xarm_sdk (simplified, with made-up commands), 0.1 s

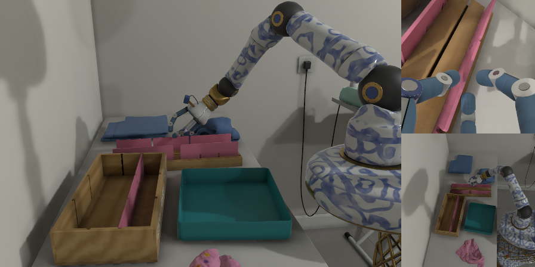R 559 -417 96, 76 7 -64, 10 -100 0, 23, tips 0 -19 147, 17 10 147, -18 10 147. Base. Camera 525 791 504, -4 -95 -32, -100 5 -1
arm.set_servo_cartesian([559.4, -417.5, 96.3, 179.9, -50.2, 5.7])
arm.set_gripper_position(139)
arm.move_thumb(0.0, -19.1, 146.9)
arm.move_index(16.6, 9.5, 147.0)
arm.move_middle(-17.6, 10.4, 147.0)
base.move(0.0, 0.0, 0.0)

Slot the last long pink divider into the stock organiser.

arm.set_servo_cartesian([558.7, -417.4, 80.0, 179.8, -49.9, 5.8])
arm.set_gripper_position(75)
arm.move_thumb(0.0, -13.0, 146.9)
arm.move_index(11.6, 6.5, 147.0)
arm.move_middle(-12.6, 7.4, 147.0)
